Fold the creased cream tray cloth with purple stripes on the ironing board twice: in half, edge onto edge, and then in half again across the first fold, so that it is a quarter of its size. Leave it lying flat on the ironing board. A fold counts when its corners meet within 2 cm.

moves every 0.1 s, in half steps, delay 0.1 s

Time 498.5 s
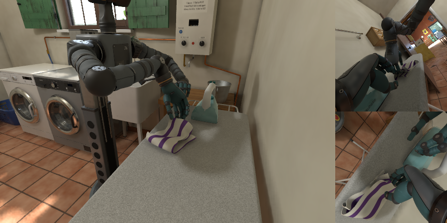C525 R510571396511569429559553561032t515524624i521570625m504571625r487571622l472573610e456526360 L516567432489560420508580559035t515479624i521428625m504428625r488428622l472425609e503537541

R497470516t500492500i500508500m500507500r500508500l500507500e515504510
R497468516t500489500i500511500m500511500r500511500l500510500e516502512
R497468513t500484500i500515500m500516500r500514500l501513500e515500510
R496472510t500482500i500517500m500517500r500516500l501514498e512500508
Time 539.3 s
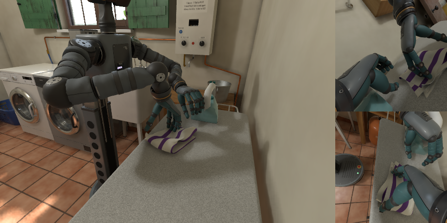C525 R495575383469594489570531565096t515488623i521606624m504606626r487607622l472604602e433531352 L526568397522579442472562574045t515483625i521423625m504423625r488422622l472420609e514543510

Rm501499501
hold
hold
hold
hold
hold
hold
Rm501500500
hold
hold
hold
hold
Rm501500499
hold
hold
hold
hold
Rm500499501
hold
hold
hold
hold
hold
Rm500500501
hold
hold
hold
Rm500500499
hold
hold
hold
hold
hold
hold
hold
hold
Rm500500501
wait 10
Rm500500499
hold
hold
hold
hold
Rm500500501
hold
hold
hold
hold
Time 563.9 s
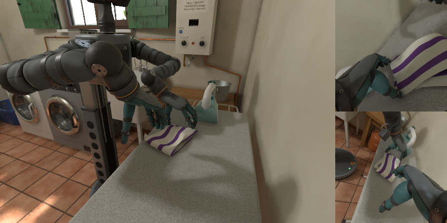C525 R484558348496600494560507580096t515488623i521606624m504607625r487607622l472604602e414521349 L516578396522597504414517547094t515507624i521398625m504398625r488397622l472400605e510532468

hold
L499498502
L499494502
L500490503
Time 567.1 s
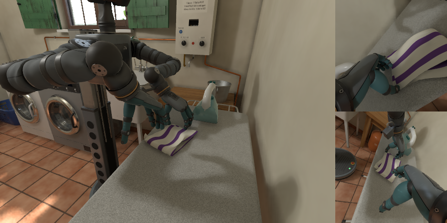C525 R484558348496600494560507580096t515488623i521606624m504607625r487607622l472604602e414521349 L513580398508599509412503548061t515491624i521415625m504415625r488414622l472412609e510532470

L495502503500508500500t501493500i500503500m500502500r500506500l500506500
L493500502500510500500t501484499i500508500m500504500r500506500
L495500503500508500500t502476496i500513499m500507499l500504500
L497500503500506500500t501482497m500507499r500505500l500504500
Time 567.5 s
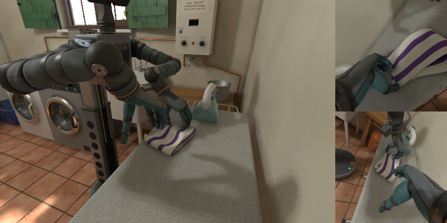C525 R484558348496600494560507580096t515488623i521606624m504607625r487607622l472604602e414521349 L512580398509599509415503553048t515482624i520420626m504418625r488420622l472418609e511532471

Lt501491498i500508499m500507499r500507500l500507500
Lt500500501m500505500r500509500l500509500
Lt500504501m500504500r500507500l500507500
Lt499505502m500502501r500505500l500505500
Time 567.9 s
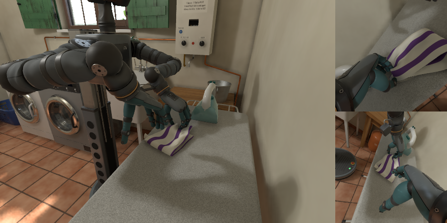C525 R484558347496600495560507580096t515488623i521606624m504607625r487607622l472604602e414521349 L512580398509599508416503554027t516469622i520428625m504426624r488428622l472426609e511532471

Lr500503500l500503500
L497496503t500504501i501500501
L497490503m500501500r500502500l500502500
L499480502i500501500e502484494
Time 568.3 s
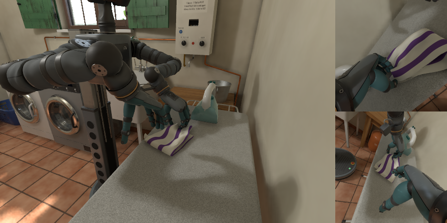C525 R484558348496600495560507580096t515488623i521606624m504607625r487607622l472604602e414521349 L512580398509599509416503554031t515475624i521428625m504427625r488432622l472430609e511532471

L500476503t500501500i500501500
L503482503500502500500t500504500i500497500m500498500r500496500l500496501
L507492501500504500500i500498500m500499500r500495500l500495500
L510496501500504500500t500510500i500492500m500492500r500489500l500488500
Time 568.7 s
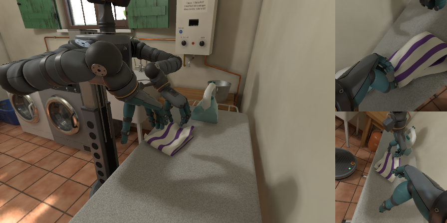C525 R484558347496600494560507580096t515488623i521606624m504607625r487607622l472604602e414521349 L512576398509599508417503555035t515477624i521428625m504427625r488431622l472429610e512530471

L510494501500506500500t500504500i500498500m500498500r500494500l500494499
L507494501500506500500t500507500i500493500m500493500r500491500l500491499
L507496501500504500500t500502500i500498500m500499500r500497500l500498499
L509496502500504500500t500507500i500493500m500493500r500492500l501494500
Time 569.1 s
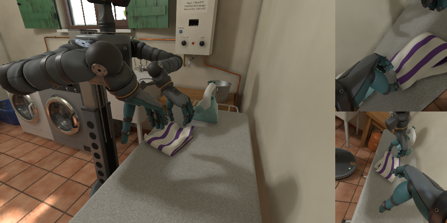C525 R484558348496600494560507580096t515488623i521606624m504607625r487607622l472604602e414521349 L515575397509599508419502559047t515484624i521422625m504422625r488421622l472419609e513529472

L510494501500506500500t500502500i500498500m500499500r500498500l500498500
L510494501500506500500t500507500i500494500m500493500r500494500l500493500
L507496501500506500500t500510500i500490500m500490500r500490500l501494500
Lt500513500i500487500m500487500r500488500l501492498
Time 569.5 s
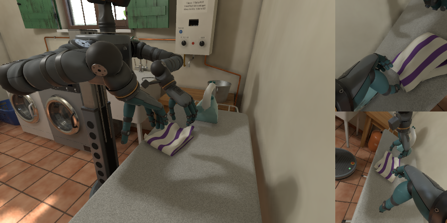C525 R484558348496600495560507580096t515488623i521606624m504607625r487607622l472604602e414521349 L517574397509599509421502562058t515490624i521416625m504416625r488416622l472413609e513528473

L500498503i500491500l501495498
Ll499494498
Ll500498500
Lt500495500i500503500m500503500r500502500l500508502
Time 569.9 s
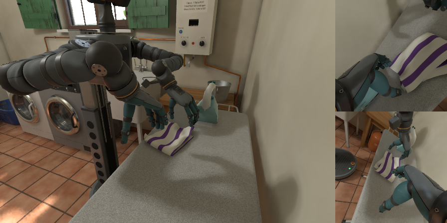C525 R484558347496600495560507580096t515488623i521606624m504607625r487607622l472604602e414521349 L517574397509599508422502563081t515501624i521406625m504405625r488405622l472405607e514528474

L499496502500494500500t500489500i500508500m500509500r500507500l500509502
L500494500500490500500t500486500i500512500m500512500r500511500l500509501
L500494497500488500500t500487500i500512500m500512500r500511500l500506500
L501494498500488500500t500495500i500510500m500510500r500511500l500506500
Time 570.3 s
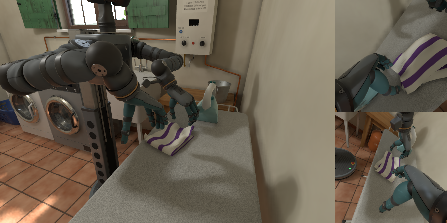C525 R484558347496600494560507580096t515488623i521606624m504607625r487607622l472604602e414521349 L518574396509599509419502559060t515490624i521415625m504415625r488414622l473415609e513528472

L500494500500490500500t500497500i500505500m500505500r500505500
L500496500500490500500t500497500i500503500m500503500r500504500
L501498498500488500500t500492500i500504500m500502500l500501500
L501498498500488500500t500499500i500501500m500501500
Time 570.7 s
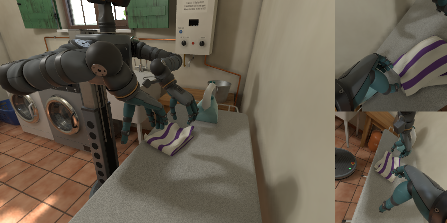C525 R484558347496600494560507580096t515488623i521606624m504607625r487607622l472604602e414521349 L518573395508599510414501552047t515485624i521422626m504422625r488421622l473420609e512527470

L500498500500488500500t500496500i500503500m500502500
L501500498500488500500t500502500i500499500m499500500
L501502498500490500500
L500502500500490500500m500499500
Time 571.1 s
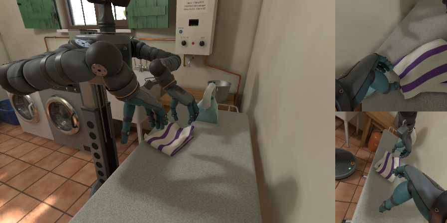C525 R484558347496600494560507580096t515488623i521606624m504607625r487607622l472604602e414521349 L519573394506599511410501544042t515482624i521424626m504424625r488422622l473420609e510527467

L500502500499488502500e492492485
L501502498499488502500
L502500501500494500500
hold
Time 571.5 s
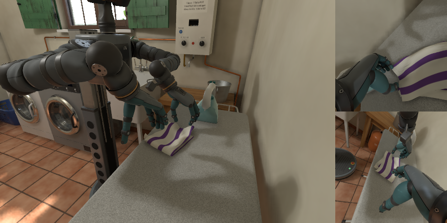C525 R484558347496600494560507580096t515488623i521606624m504607625r487607622l472604602e414521349 L519574394505599511407500536045t515483624i521423626m504423625r488422622l473420609e509526464

hold
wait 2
L498504499503490505500t500501500i500499500e489486479
L498508496506482511500t500503500i500497500m500498500r500498500l500498500e483476471
L500510494507486514500
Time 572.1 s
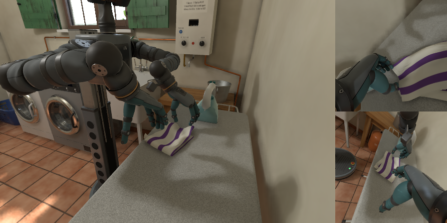C525 R484558348496600494560507580096t515488623i521606624m504607625r487607622l472604602e414521349 L519574394503599513406498533045t515483624i521423626m504423625r488422622l473420609e508525463

L501512498505494515500m500497500r500498500l500497500
L502512501507500517500t500503500i500497500m500497500r500497500l500497500
L503512503505502515500i500498500
L504510501t500504500i500496500m500496500r500496500l500498500
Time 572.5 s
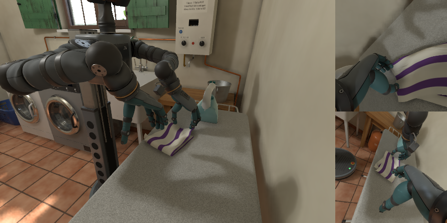C525 R484558347496600494560507580096t515488623i521606624m504607625r487607622l472604602e414521349 L519577393490598518405486527051t515486624i521420626m504420625r488420622l473417609e505524459

L503506503500502500500t500502500i500498500m500498500r500498500l500498500
L502504501498502493500t500504500i500496500m500496500r500496500
L502504501495502490500t500502500i500498500m500498500r500498500l500497500
L503502503494500489500t500504500i500496500m500496500r500496500l500496500
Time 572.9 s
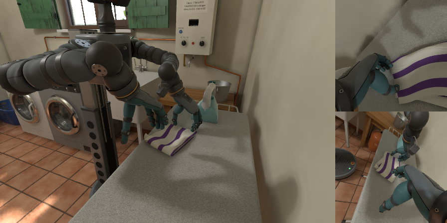C525 R484558347496600494560507580096t515488623i521606624m504607625r487607622l472604602e413521349 L520579392489598518405484528057t515489624i521417626m504417625r488416622l472415609e505525459

L503502503495500490500t500502500i500497500m500498500r500498500l500497500
L502502501495502490500t500504500i500495500m500496500r500496500l500497500
L500502503497500492500i500497500
L500500503498500496500m500498500
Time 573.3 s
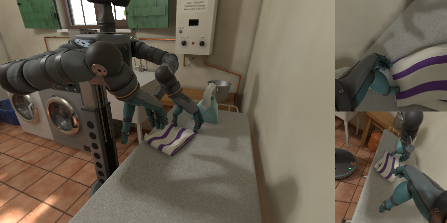C525 R484558347496600494560507580096t515488623i521606624m504607625r487607622l472604602e414521349 L521579392497599515405492529065t515493624i521413626m504413625r488413622l472410609e506526460

hold
hold
hold
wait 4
L499494504
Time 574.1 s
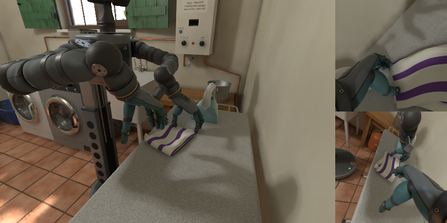C525 R484558347496600495560507580096t515488623i521606624m504607625r487607622l472604602e414521349 L521579392498599514405494529069t515495624i521411626m504411625r488411622l472409609e506526460

L499488504
L499482504
L497478503
L497474503
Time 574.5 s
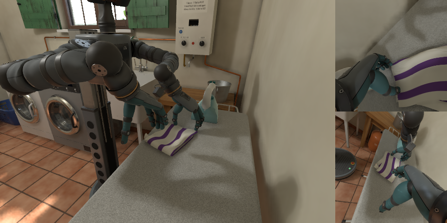C525 R484558348496600495560507580096t515488623i521606624m504607625r487607622l472604602e414521349 L521577392498599514405494529069t515495624i521411626m504411625r488411622l472409609e506525461

L497476503498502499500t500502500i500499500m500498500r500498500l500498499
L495486509498510499500
L494496516498518496500t500502500i500498500m500498500
L493498517497524495500t500502500i500498500m500498500r500498499l500498500e520496526
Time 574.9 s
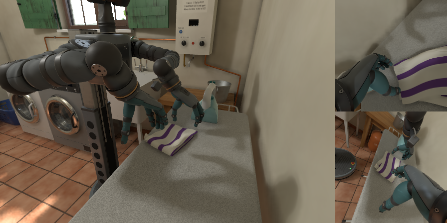C525 R484558347496600495560507580096t515488623i521606624m504607625r487607622l472604602e414521349 L521573393500599513406495534071t515496624i521410626m504410625r488409622l472408608e507523462

L491500516497524497500t500503500i500497500m500498500
L491500516497524497500i500497500m500497500r500497500l500498499
L491500516498524496500t500502500
L491500516498524496500t500503500i500498500m500497500r500497500l500496498
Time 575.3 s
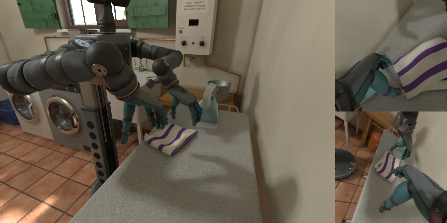C525 R484558348496600495560507580096t515488623i521606624m504607625r487607622l472604602e414521349 L519573396506599511414500551077t515499624i521407626m504407625r487406622l472408608e512523469

L492498515497522497500i500498500
L495498512498512499500
hold
L497500503500500500500
